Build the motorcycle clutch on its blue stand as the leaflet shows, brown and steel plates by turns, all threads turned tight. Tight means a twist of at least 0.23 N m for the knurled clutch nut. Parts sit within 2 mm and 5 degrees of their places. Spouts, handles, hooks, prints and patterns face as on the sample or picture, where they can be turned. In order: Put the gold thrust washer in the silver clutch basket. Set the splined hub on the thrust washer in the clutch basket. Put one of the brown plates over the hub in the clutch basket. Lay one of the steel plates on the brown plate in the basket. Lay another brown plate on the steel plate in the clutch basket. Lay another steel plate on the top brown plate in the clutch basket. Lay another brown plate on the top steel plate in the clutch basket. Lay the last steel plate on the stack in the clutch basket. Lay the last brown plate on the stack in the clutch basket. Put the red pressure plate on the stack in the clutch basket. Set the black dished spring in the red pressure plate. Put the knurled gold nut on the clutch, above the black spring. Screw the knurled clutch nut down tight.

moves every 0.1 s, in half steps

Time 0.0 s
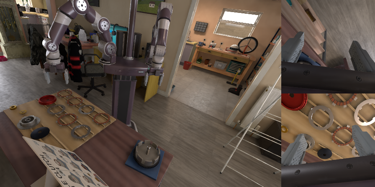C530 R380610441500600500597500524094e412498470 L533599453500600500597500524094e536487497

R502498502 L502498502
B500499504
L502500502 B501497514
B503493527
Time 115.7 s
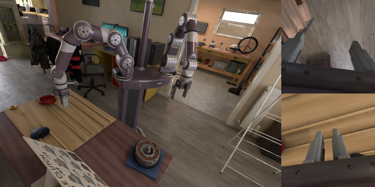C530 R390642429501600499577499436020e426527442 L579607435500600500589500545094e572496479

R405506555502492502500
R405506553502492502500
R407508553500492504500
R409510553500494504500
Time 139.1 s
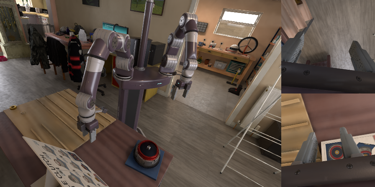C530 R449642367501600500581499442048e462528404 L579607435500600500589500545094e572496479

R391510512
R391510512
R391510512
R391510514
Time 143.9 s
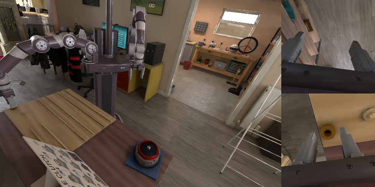C530 R307657427500600500582500443048e350559464 L505607491500600500588500547094e496496534

R498538502
R500522500
R502506500
hold
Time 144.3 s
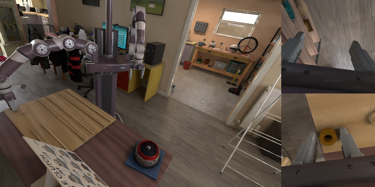C530 R307661426500600500582500442048e350565464 L505607491500600500588500547094e496496534

hold
R500498502500500500460
R500498502500500500460
R500498502498500500468
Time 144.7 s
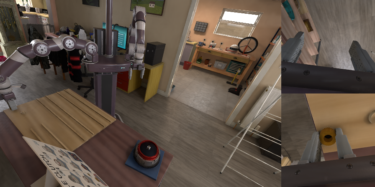C530 R307661426500600500582500442032e350565464 L505607491500600500588500547094e496496534

hold
R502498504500500500500
hold
R502498502
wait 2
R502482502
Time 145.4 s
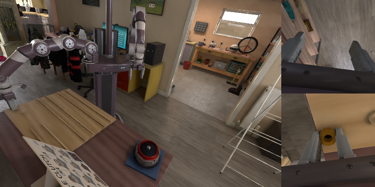C530 R307661426500600500582500442032e350564464 L505607491500600500588500547094e496496534

R502462502
R510438499500496500500
R526424501500492500500
R554428497500484500500
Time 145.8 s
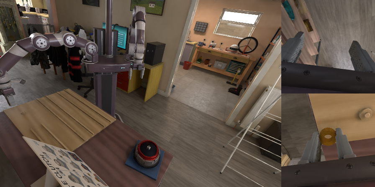C530 R309650426499600499583500445032e352553464 L504607491500600500588500547094e496496534

R582446493502474500500
R598466492502468498500
R604482492500466498500
R602490490500464498500
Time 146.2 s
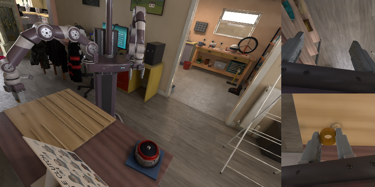C530 R328642424499600499593500464032e362538463 L505608491500600500588500547094e496496534

R598490490500464498500
R594490493500464498500
R592492495500464500500
R588492495502462500500
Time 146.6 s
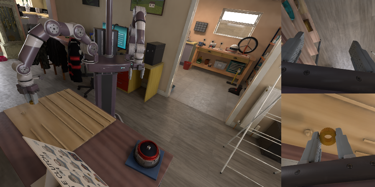C530 R348641422499600499599501490032e373531461 L505607491500600500588500547094e496496534

R586492493502462498500
R584492493500464498500
R582492493500464498500
R580492493500464500500
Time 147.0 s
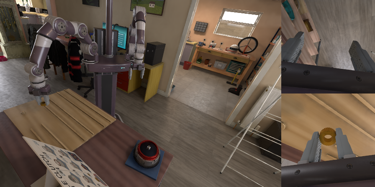C530 R366640419500600500598500518032e384528459 L505608491500600500588500547094e496496534

R580492493500464500500
R582492495500464498500
R582492493500464498500
R582492493500464498500
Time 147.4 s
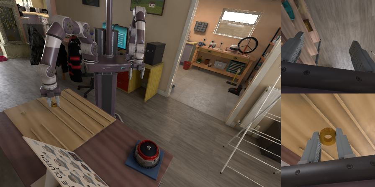C530 R384639417500600500590500543032e394525457 L505608491500600500588500547094e496496534

R582492493500464498500
R584492493500464500500
R586490495500464500500
R588490493500464498500
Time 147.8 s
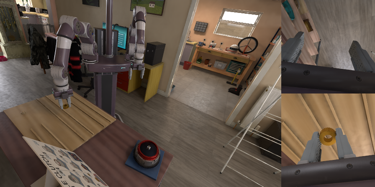C530 R401637415499600500575500566032e405524457 L505608491500600500588500547094e496496534

R590492493500462498500
R594492493500464498500
R598490492498464498500
R604490492498464498500
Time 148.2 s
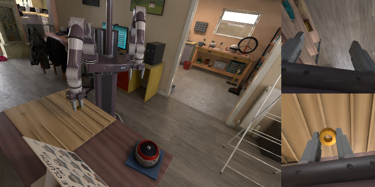C530 R421636413500600500555500584032e416525457 L505608491500600500588500547094e496496534

R608490490500466500500
R610492490500472500500
R610492490500478498500
R606494490500486498500
